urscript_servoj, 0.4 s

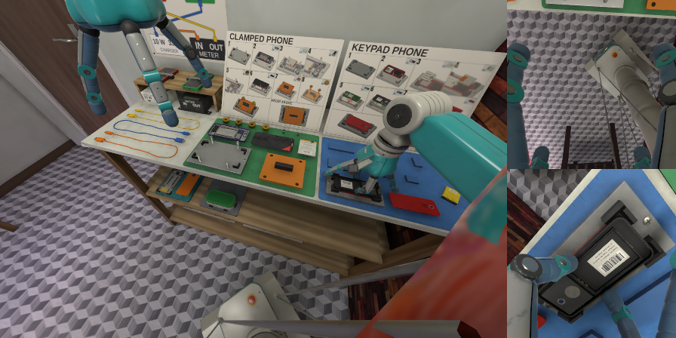R joints -18 9 15 111 14 -97 32, 221 -423 36, 0 0 -100, 67 -74 0, 37, tips 0 -26 123, 89 0 114, 0 24 123, -89 0 114. L joints 85 13 -74 80 -96 88 -8, 416 -47 302, 0 0 -100, 0 -100 0, 126, tips 0 73 123, 73 0 123, 0 -73 123, -73 0 123. Torso joints 680. Base. Camera 141 -40 417, 55 -33 -77, -52 -85 0
servoj([-0.3140, 0.1535, 0.2702, 1.9369, 0.2361, -1.6858, 0.5542]) # right
rq_move(181) # right
set_thumb([0.000, -0.026, 0.123]) # right
set_index([0.089, 0.000, 0.114]) # right
set_middle([0.000, 0.024, 0.123]) # right
set_ring([-0.089, 0.000, 0.114]) # right
servoj([1.4799, 0.2273, -1.2958, 1.3919, -1.6726, 1.5328, -0.1320]) # left
rq_move(0) # left
set_thumb([0.000, 0.073, 0.123]) # left
set_index([0.073, 0.000, 0.123]) # left
set_middle([0.000, -0.073, 0.123]) # left
set_ring([-0.073, 0.000, 0.123]) # left
set_torso([0.680])
set_base([0.000, 0.000, 0.0000])

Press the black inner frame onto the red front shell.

servoj([-0.3135, 0.1553, 0.2728, 1.9416, 0.2385, -1.6921, 0.5541]) # right
rq_move(172) # right
set_thumb([0.000, -0.027, 0.123]) # right
set_index([0.096, 0.000, 0.109]) # right
set_middle([0.000, 0.027, 0.123]) # right
set_ring([-0.095, 0.000, 0.109]) # right
set_base([0.000, 0.000, 0.0001])
